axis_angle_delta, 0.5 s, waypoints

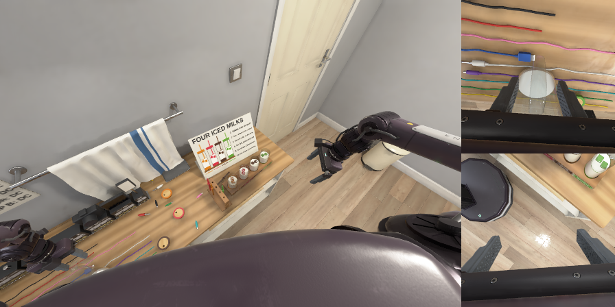R 387 -418 301, 9 25 -97, 94 -34 0, 110. L 239 607 122, -21 -11 -97, 47 -88 0, 55. Base. Camera 126 -12 884, 57 -10 -82, -18 -98 0

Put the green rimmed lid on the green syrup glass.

right position: 0.0 0.0 0.0; rotation: 0.97 0.24 -0.01 0.1
left position: 0.6 -0.6 6.2; rotation: -0.13 -0.08 -0.99 11.2; gripper: 5.8
base: 0.0 0.0 0.0
